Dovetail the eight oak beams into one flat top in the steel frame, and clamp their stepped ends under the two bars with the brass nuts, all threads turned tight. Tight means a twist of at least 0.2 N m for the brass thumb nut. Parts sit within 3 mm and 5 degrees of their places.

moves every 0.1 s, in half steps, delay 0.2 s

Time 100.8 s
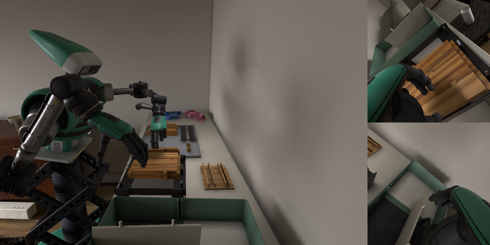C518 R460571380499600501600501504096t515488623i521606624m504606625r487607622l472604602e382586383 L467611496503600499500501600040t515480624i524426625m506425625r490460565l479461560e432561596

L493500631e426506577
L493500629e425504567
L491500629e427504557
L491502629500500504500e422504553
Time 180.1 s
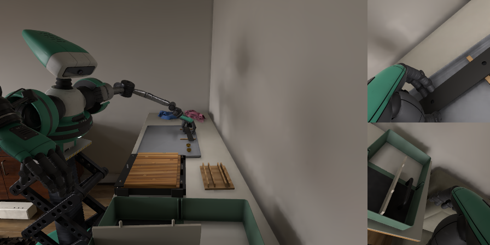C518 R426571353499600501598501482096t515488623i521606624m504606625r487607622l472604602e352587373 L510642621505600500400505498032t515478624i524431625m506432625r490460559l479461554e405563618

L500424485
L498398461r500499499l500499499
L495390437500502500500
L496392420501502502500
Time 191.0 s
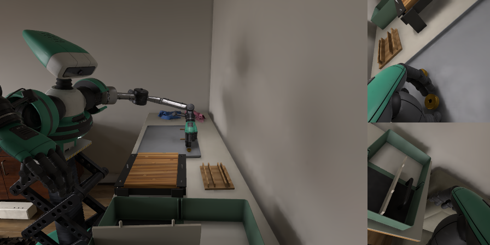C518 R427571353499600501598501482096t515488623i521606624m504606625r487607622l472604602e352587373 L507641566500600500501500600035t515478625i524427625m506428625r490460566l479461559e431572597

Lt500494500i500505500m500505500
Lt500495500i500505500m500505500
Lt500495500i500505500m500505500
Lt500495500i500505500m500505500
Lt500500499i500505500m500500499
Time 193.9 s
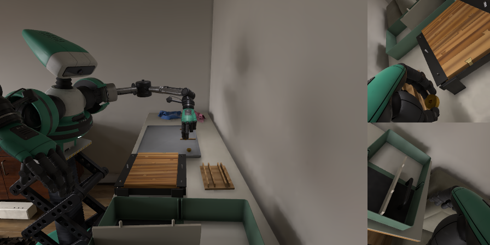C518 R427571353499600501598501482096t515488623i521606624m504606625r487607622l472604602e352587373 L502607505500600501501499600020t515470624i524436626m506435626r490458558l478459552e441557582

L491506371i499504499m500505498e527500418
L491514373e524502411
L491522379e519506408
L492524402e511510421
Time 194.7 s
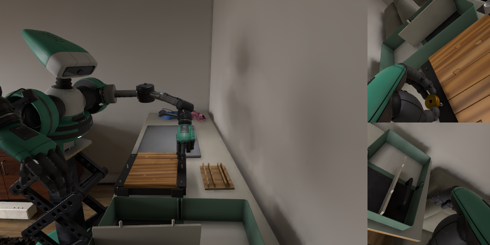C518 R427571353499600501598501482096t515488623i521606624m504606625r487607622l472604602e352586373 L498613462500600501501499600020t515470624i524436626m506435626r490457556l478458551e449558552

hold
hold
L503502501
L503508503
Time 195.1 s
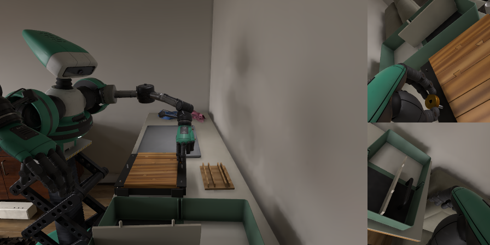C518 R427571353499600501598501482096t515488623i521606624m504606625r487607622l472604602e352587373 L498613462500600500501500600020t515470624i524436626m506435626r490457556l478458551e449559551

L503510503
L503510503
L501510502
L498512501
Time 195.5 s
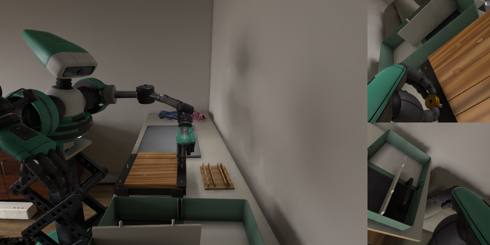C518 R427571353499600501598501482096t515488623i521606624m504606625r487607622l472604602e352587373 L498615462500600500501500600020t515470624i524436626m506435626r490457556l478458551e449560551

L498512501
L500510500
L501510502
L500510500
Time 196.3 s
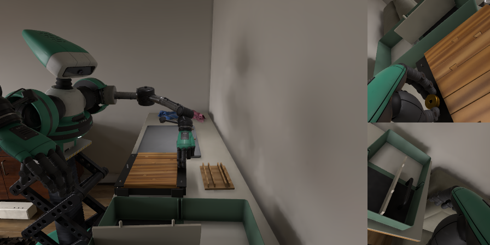C518 R426571353499600501598501482096t515488623i521606624m504606625r487607622l472604602e352587373 L498619462500600500501500600020t515470624i524436625m506435625r490457556l478458551e449562551

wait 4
L500500500t501492498m500504499
Lt500496499i500502499m500502499
Lt500501500i500499500m500499500
hold
Lt500502500i500498500m500498500
Lt500502500i500497500m500498500
Lt500504500i500496500m500496500
Lm500497500r500501502l500501501
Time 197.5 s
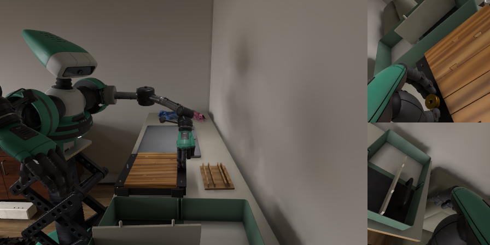C518 R427571353499600501598501482096t515488623i521606624m504606625r487607622l472604602e352587373 L498619462500600500501500600024t515473625i524434625m506434625r490457556l478458551e449562551

Lt500502500r500502503l501502503
Lr500503504l501502506
Lr500501505l500501504
L494498506l500500502
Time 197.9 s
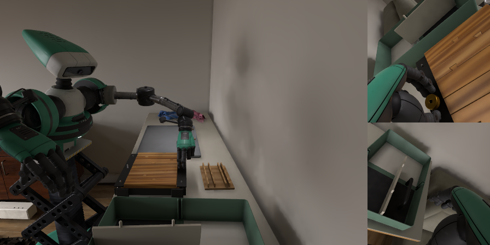C518 R427571353499600501598501482096t515488623i521606624m504606625r487607622l472604602e352587373 L498619462500600500501500600030t515476625i524431626m506430625r490458559l478460553e449562551

L485498517r500500504l500500502
L472498524r500500502
L459498523r500500502
L472500492m500506499r500500502l501500501
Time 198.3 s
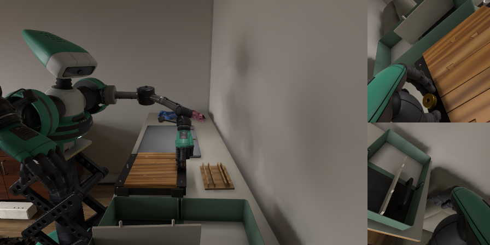C518 R427571353499600501598501482096t515488623i521606624m504606625r487607622l472604602e352587373 L497619464500600500501500600032t515476625i524431626m506426626r490459564l478460557e449562553

L499498450m500508498
L524500449m500503499l501500501
L539502484m500500499
L549502501m500499500l500501501
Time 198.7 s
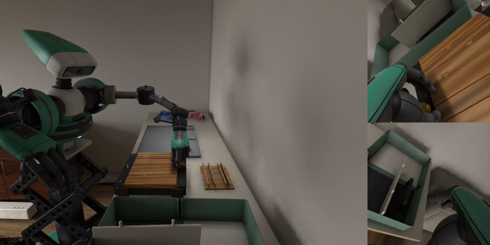C518 R426571353499600501598501482096t515488623i521606624m504606625r487607622l472604602e352587373 L493619459500600500501500600030t515476625i524431626m506432625r490459566l479460559e449562554

L554500498
L545502515t491495499e498500473
L530502549t493492499
L504498551t498497499
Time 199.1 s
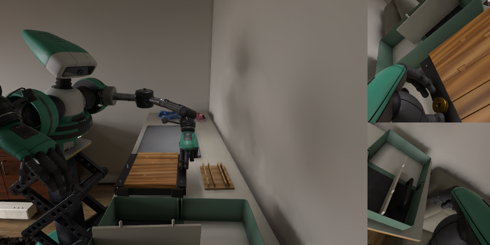C518 R426571353499600501598501482096t515488623i521606624m504606625r487607622l472604602e352587373 L502619459500600500501500600034t517480625i524431626m506431625r490459566l479461560e448564544

L472498517t501499500
L456496493t502501500
L447498492i501504499
L447498506i501508499
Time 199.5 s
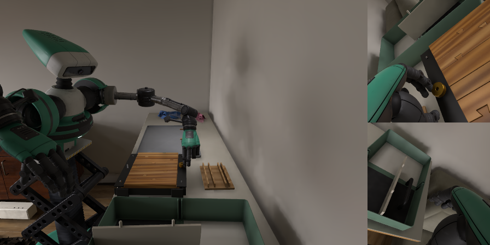C518 R427571353499600501598501482096t515488623i521606624m504606625r487607622l472604602e352587373 L502619465500600500500500600032t514475624i523425626m506431625r490459566l479461560e449563550

L449498516i500507499e497486545
L470498493i500502500e499488509
L501500449i500499500m500507499e505500448
L523500447e504508434
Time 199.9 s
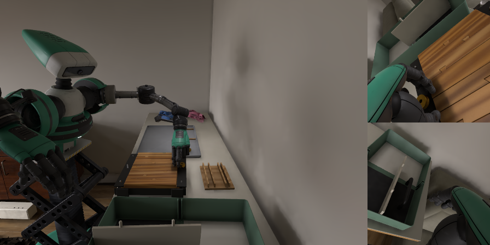C518 R426571353499600501598501482096t515488623i521606624m504606625r487607622l472604602e352587373 L492619466501600500501500600030t515476624i524433625m506428626r490459566l479461560e448561558

L536504482m500500501e501512458
L549500501m500499500e499510463
L554500498e496510447
L545502515t492494499e498508473
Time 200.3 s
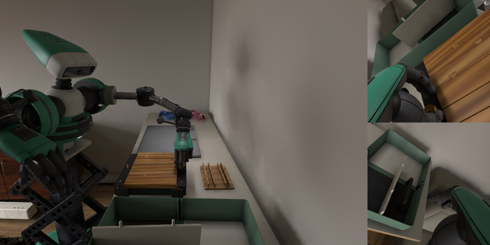C518 R426571353499600501598501482096t515488623i521606624m504606625r487607622l472604602e352587373 L498619459500600501501499600034t521481625i524431625m506431626r490459566l479461560e449563547

L530502549t494492499e500504527
L504500551t499497500e502498552
L472498517t501500500e501494542
L456496493
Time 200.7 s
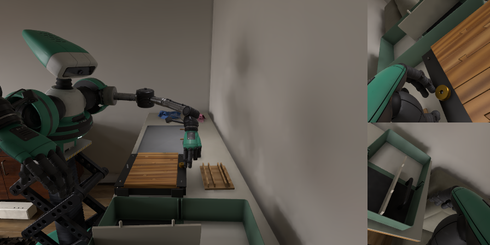C518 R427572352499600501598501482096t515488623i521606624m504606625r487607622l472604602e352587373 L505620465500600500500500600029t513475624i524431625m506431625r490459566l479461560e449564546

L446498490
L447496504i501508499
L449498516i500506499
L468500493i500501500m500506499
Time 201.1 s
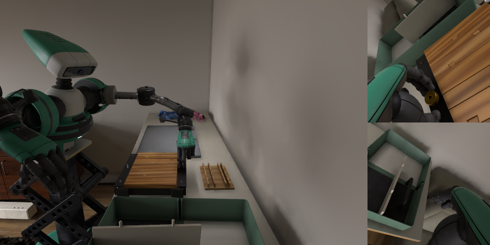C518 R427572352499600501598501482096t515488623i521606624m504606625r487607622l472604602e352587373 L497619464501600500500500600033t515475624i524429626m506427626r490459566l479461560e449562553

L499500452m500507498e505498450
L526502448m500502499e504502432
L540504481i500499500
L546500500m500499500
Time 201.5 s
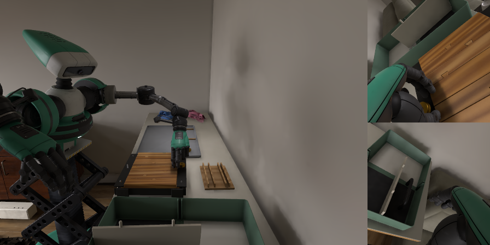C518 R426571353499600501598501482096t515488623i521606624m504606625r487607622l472604602e352587373 L493619460500600500501500600029t515475624i524431625m506432625r490459566l479461560e449562554

L552502498m500499501
L545502515t492494499
L530502549t494492499
L504500551t499497500
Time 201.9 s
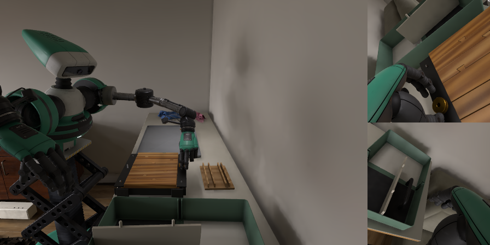C518 R426571353499600500598501482096t515488623i521606624m504606625r487607622l472604602e352587373 L502619459500600500501500600034t516480625i524431625m506431625r490459566l479461560e448564544

L472498517t501500500
L456496493e499486532
L447498492e500484532
L449496506i501508499
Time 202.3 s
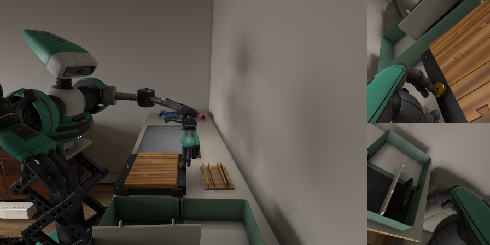C518 R427571353499600501598501482096t515488623i521606624m504606625r487607622l472604602e352587373 L502619465501600500500500600032t514475624i523425626m506431626r490459566l479461560e449564550

L449496516i500507499
L468498493i500502500m500506498
L499500450i500499500m500508497
L525502446m500502499
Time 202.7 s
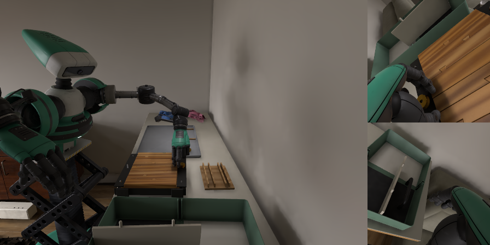C518 R426571353499600501598501482096t515488623i521606624m504606625r487607622l472604602e352587373 L492619465501600500500500600029t515475624i524433625m506429626r490459566l479461560e448561558

L538506482
L547504502m500499501
L554502498
L547502515t491495499e499502471
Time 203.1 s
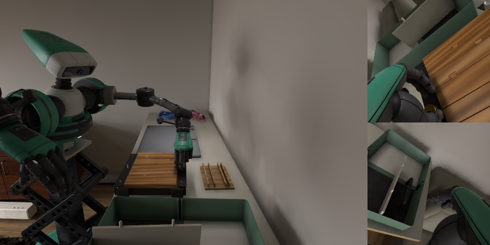C518 R426571352499600501598501482096t515488623i521606624m504606625r487607622l472604602e352587373 L497619459499600501501499600031t521478625i524431625m506432625r490459566l479461560e449563549

L530502549t493492499e502496527
L504500551t498497500
L472496517t501500500
L456496493
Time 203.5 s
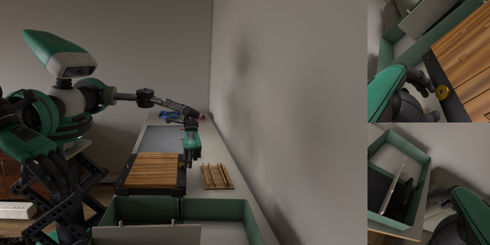C518 R427572352499600501598501482096t515488623i521606624m504606625r487607622l472604602e352587373 L505620465500600500501500600029t513475624i524431625m506431625r490459566l479461560e449564546

L446496490t502501500
L460496500i501508499
Li500506499
L495498504i500502500
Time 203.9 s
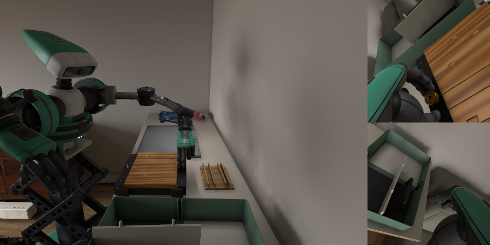C518 R427571352499600501598501482096t515488623i521606624m504606625r487607622l472604602e352587373 L497619464501600500500500600033t515476624i524429625m506427626r490459566l479461560e449563553

Li500499500m500507498
Lm500509497
L484500509m500510497
L466498517m501510497
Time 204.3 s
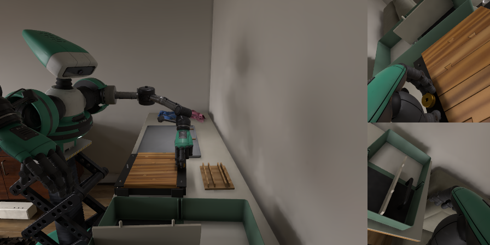C518 R427571353499600501598501482096t515488623i521606624m504606625r487607622l472604602e352587373 L496619464500600500501500600032t515476624i524432625m506425627r490459566l479461560e449563555

L474498491m501511496e498490507
L501498451m500511496e505494448
L526502448m499504499
L538506482m499497502
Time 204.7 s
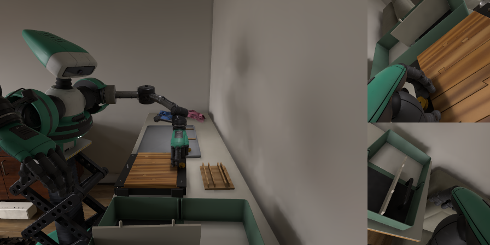C518 R426571353499600501598501482096t515488623i521606624m504606625r487607622l472604602e352587373 L492619463500600500501500600028t515476624i524431625m507435623r490459566l479461560e448562558

L547504502m500494502
L552502498t495498500m500495502
L545502515t491494499m500497501
L530502549t494492499
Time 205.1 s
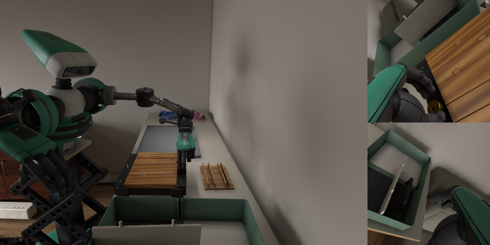C518 R426571353499600501598501482096t515488623i521606624m504606625r487607622l472604602e352587373 L500620459500600501501499600035t521481625i524431625m506433625r490459566l479461560e449563547

L504500551t499497499
L472498517t501500500e501490542
L456496493e499486532
L446496490e500486532
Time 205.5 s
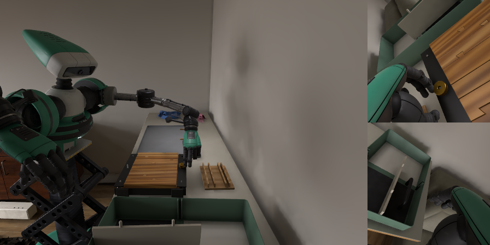C518 R427571353499600501598501482096t515488623i521606624m504606625r487607622l472604602e352587373 L504620466500600500500500600029t513474624i523429625m506431625r490459566l479461560e449565549

L447494504i501508499
L449494516i500507499
L470498493i500502500m501506498
L499498450i500499500m500508498
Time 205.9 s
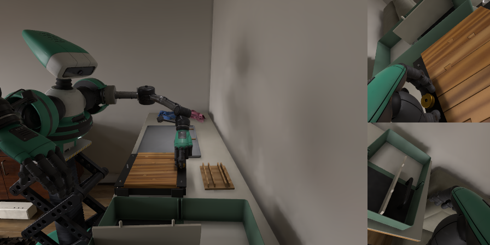C518 R427572352499600501598501482096t515488623i521606624m504606625r487607622l472604602e352587373 L494619465500600500501500600032t514475624i524431625m506425627r490459566l479461560e449562556

L524502449m500503499
L539508484m500500501
L549506501m500499500
L553502496
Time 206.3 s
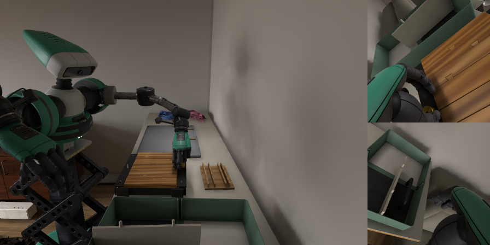C518 R427571353499600501598501482096t515488623i521606624m504606625r487607622l472604602e352587373 L495619458500600500501500600029t517476624i524431625m506432625r490459566l479461560e449563551

L547504515t492495500m500499500e497502471
L530502549t494493499
L503498549t499497499
L471498515t501500500
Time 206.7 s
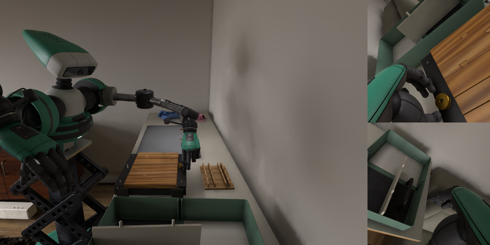C518 R427572352499600501598501482096t515488623i521606624m504606625r487607622l472604602e352587373 L505620463500600500501500600030t514476625i524431625m506431625r490459566l479461560e449564546

L456496493
L447494492i501503500
L447494506i501507500
L449494516i500506500e496484545
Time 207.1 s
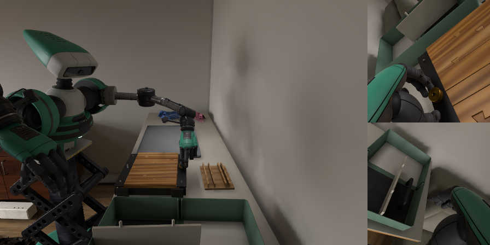C518 R427571352499600501598501482096t515488623i521606624m504606625r487607622l472604602e352587373 L498620464500600500500500600033t515476625i524427626m506428626r490459566l479461560e449563553

L470498493i500502500m500507498e499488509
L501498449i499500500m500508498e505498448
L524504449i500499500m500502500
L538506482
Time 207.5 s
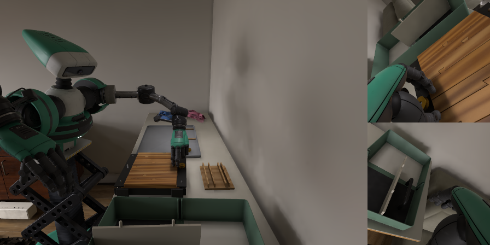C518 R426571353499600501598501482096t515488623i521606624m504606625r487607622l472604602e352587373 L493619462500600500501500600029t515476625i524432626m506431625r490459566l479461560e449562554

L547506502
L552504498m500499500
L547504515t491495499
L532502549t492492499
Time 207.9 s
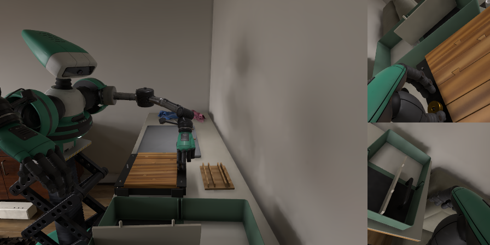C518 R426571353500600501598501482096t515488623i521606624m504606625r487607622l472604602e352587373 L499620459500600501501499600035t521482625i524431626m506431626r490459566l479461560e449564547

L503500549t498497499
L472498517t501500500e501490542
L456494493e498484532
L445494492
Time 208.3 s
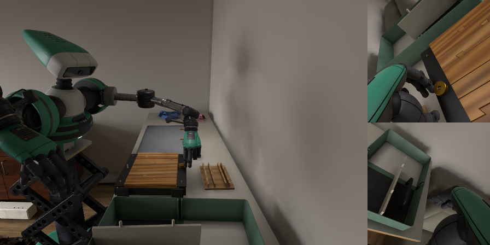C518 R427571353499600501598501482096t515488623i521606624m504606625r487607622l472604602e352587373 L504620466500600500500500600030t513475624i523429626m506431625r490459566l479461560e449565549

L442494504i501507499
L449492516i500506498
L466498492i500502499m501508498
L499498450i500499500m500508498
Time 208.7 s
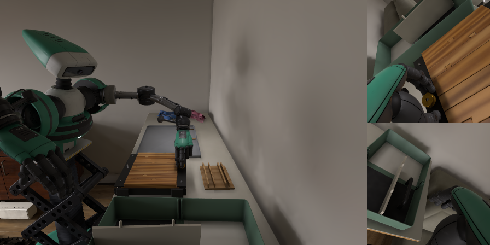C518 R427572352499600501598501482096t515488623i521606624m504606625r487607622l472604602e352587373 L495619465500600500500500600033t514476624i524431626m506424627r490459566l479461560e449562556

L523504447m500502499
L538510482e501508456
L549508501m500499500e499506463
L554502498e498508446
